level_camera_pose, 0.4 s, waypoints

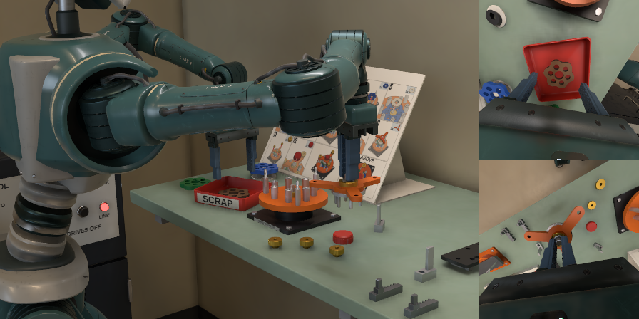R 172 380 1303, 1 100 0, -37 0 93, 11. L -29 485 1707, 1 100 0, -82 1 -57, 82. Base. Camera 554, -1 26 97, 100 4 0
R543595576501600500463500593011 L493621677501600500418501443082 B500500500

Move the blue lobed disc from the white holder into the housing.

R543595576501600500463500593000 L499608691501600500418501443084
